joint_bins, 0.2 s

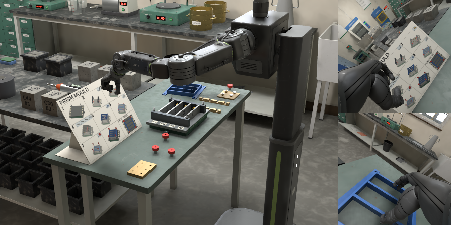R joints 64 40 -98 62 39 -65 133, 601 -395 859, 24 4 -97, 15 -99 0, 68, tips 12 -1 105, 20 79 106, 5 80 105, -9 33 56, -18 33 50. L joints 72 79 -76 98 83 -49 5, 532 404 1081, 0 -1 -100, -97 26 0, 11, tips 14 -23 91, 14 -56 92, 6 -37 62, -8 -34 56, -18 -33 50. Torso joints 841. Base. Camera -555 1891 1815, 44 -80 -41, -88 -48 -1

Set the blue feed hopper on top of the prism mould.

121 119 129 111 127 136 127 213 128 128 128 128 128 128 128 127 128 128 128 128 128 128 128 128 128 128 128 128 128 128 35 128 128 128 128 128 128 128 128 128 128 128 128 128 128 128 128 128 128 128
